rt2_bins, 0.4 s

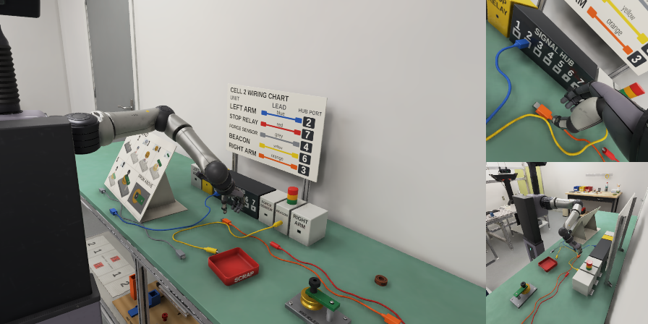R -48 -587 67, 18 3 -98, 15 -99 0, 26, tips 13 20 104, 18 58 106, 3 59 105, -11 59 103. Base. Camera -904 -38 585, 78 -54 -32, -56 -83 4

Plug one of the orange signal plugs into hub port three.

0 137 128 102 128 128 126 174 128 128 128 128 128 128 128 128 128 128 128 128 128 128 128
